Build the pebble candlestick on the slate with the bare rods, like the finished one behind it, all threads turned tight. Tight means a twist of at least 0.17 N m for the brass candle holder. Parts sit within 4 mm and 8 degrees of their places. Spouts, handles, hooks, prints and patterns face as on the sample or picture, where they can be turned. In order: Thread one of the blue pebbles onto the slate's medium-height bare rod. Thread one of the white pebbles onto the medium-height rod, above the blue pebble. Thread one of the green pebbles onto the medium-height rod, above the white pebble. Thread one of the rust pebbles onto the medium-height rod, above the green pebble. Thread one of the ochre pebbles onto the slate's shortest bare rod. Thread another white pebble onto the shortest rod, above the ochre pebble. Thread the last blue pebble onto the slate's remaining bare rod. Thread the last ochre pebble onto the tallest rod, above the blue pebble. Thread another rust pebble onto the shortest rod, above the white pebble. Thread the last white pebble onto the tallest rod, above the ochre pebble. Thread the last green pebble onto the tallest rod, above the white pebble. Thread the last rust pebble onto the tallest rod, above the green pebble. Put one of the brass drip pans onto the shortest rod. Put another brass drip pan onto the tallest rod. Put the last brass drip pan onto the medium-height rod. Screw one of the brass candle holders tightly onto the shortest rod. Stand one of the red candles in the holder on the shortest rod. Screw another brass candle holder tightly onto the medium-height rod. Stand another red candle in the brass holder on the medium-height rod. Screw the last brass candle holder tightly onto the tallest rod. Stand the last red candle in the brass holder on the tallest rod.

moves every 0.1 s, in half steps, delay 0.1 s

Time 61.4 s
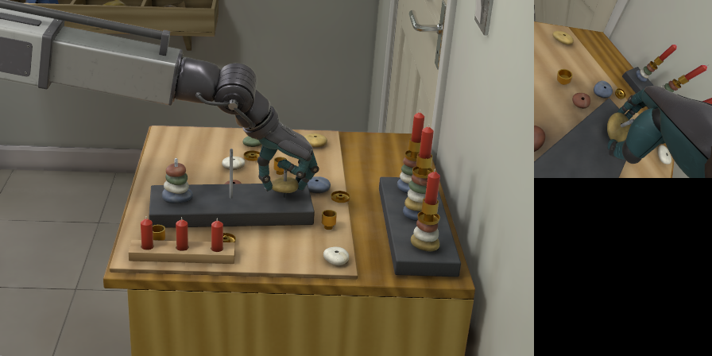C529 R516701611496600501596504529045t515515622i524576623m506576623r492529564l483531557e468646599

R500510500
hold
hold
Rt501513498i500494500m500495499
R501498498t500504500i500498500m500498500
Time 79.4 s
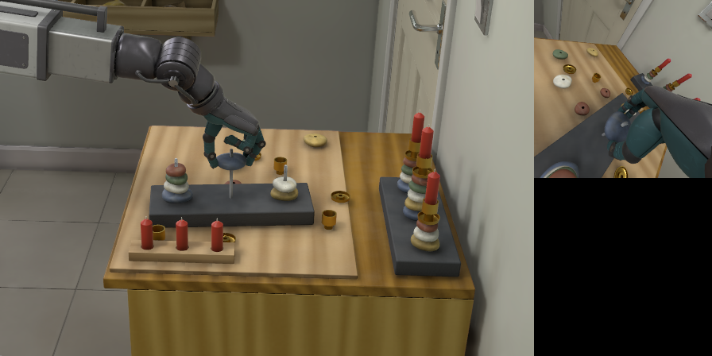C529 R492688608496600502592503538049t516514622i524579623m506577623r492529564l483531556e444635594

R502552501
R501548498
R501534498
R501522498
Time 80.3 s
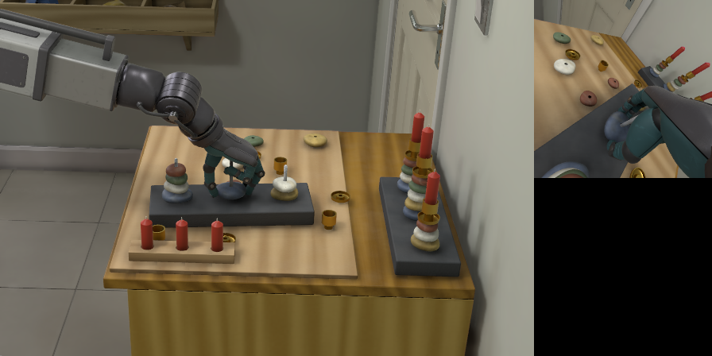C529 R492702608496600502592503538049t516514622i524579623m506577623r492529564l483531556e445646594

R501498498t500504500i500498500m500498500l501500500
Rt500499500i500501500m500501500r499500500l499500500
R500494500r499500500l499500500
R500480500i500501500m500501500r500500499l500500501
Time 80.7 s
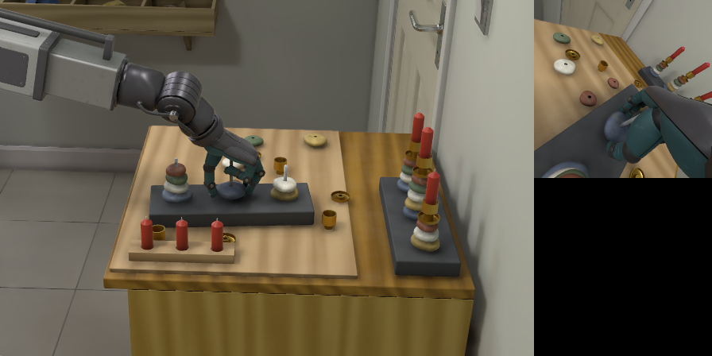C529 R492702608496600502592503538052t516512622i524580623m506578623r492529564l482531556e445646594

R502460501t500499500i500501500m500501500r501500500l501500500
R508434509t500497500i500503500m500503500
R516420522498498499500t500494500i500507500m500508500r500500503l501500504
R532442552r499501506l501499507
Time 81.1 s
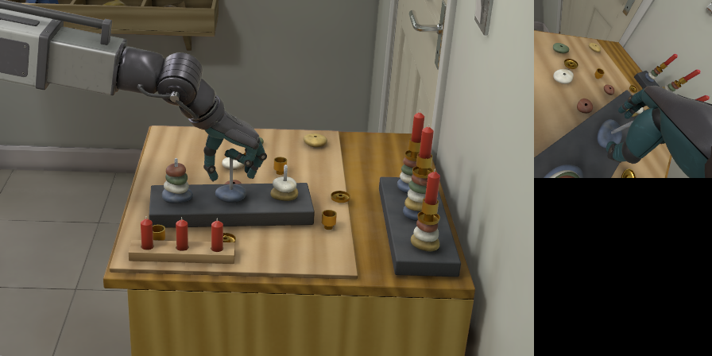C529 R492691610496600502592503538056t516511622i524583623m506581623r492529564l482531556e445639595

R548474579498496499500l500499508
R557502595t499500500l500501506
R559516597501496498500r500501503l500501504
R558524598r500501503
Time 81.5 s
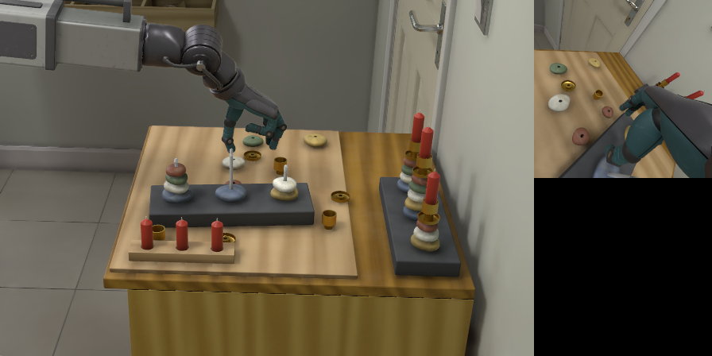C529 R502687626496600500592503540065t515507622i524588623m506587623r491530572l482531564e453633607

R556526597500496497500r500501503l500501502
R555526596r500501503l500501502
R556526594500496497500l500501502
R557526595r500500503l500501504
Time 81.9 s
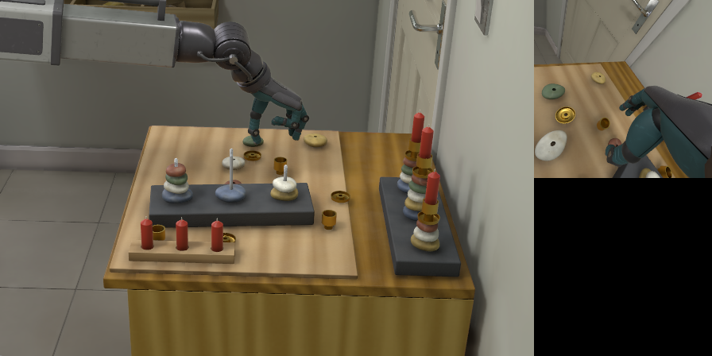C529 R513692647497600500591503542065t515508622i524588623m506587623r492531576l482532567e465638624

R555526596501496496500i499500500
R555526596
R556526594
R553526589501498498500
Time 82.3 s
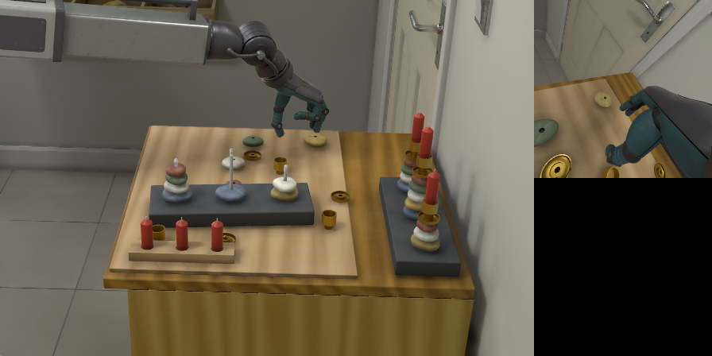C529 R525697667499600500590501544065t515508622i523588623m506587623r492531578l482532570e476643642

R546526581
R535526557
R522524535
R509514514
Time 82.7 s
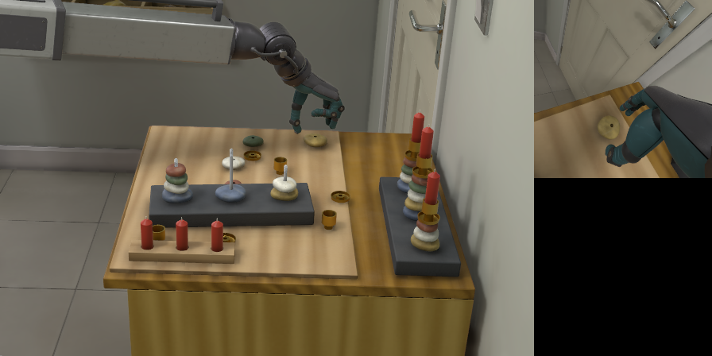C529 R533703682499600500589501545065t515508622i523588623m506587623r492531578l482532570e486648657

hold
R500498497
hold
hold
hold
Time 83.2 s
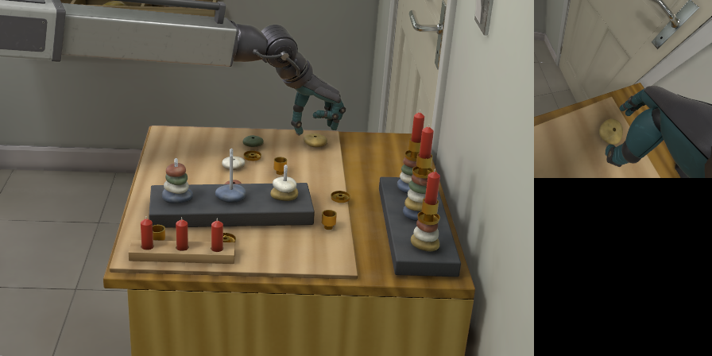C529 R534704684500600500589500545065t515508622i523588623m506587623r492531578l482532570e487650658

R501498496
hold
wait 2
R501512498498498499500t500502500i500497500m500498500
R501524498t500505499i500499500m500498499r500500499
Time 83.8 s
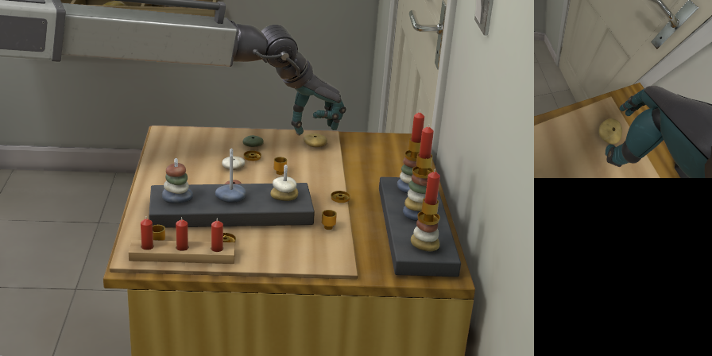C529 R534704683500600500589500545065t515508622i523588623m506587623r492531578l482532570e487650658

R500530497500500500500t500501500m500499500
R500528497t500501500i500499500m500499500
R500522497t500506500i500496501m500496500r500499498l501500499
R501514498t500501500i501500500m500499500r499500500l500500501
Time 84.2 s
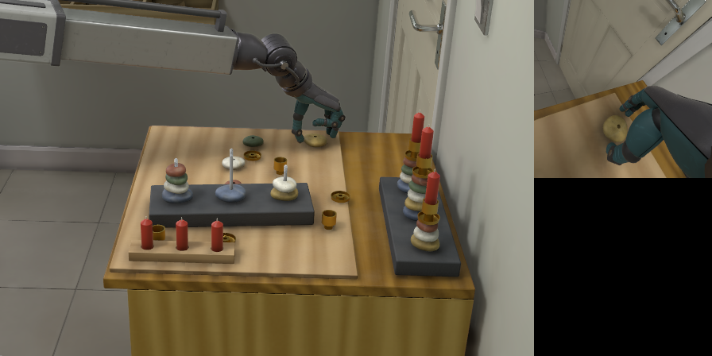C529 R534709683500600500589500546061t515510622i523586623m506586623r492531578l482532570e488655658

Rt500498500i501500500m500501500l500500501
hold
hold
Rt500503500m500496500r501500500
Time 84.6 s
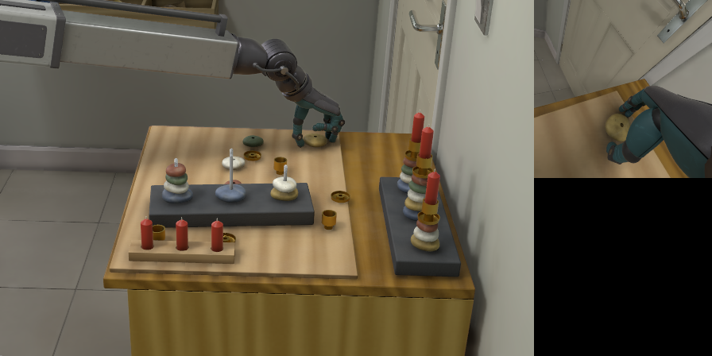C529 R534711683500600500589500546060t515510622i524585623m506585623r491531578l481532570e488657658

Rt500504500i499498500m500495500
Rt500504500m500495500
Rt500503500i500498500m500495500
Ri500498500m500494500
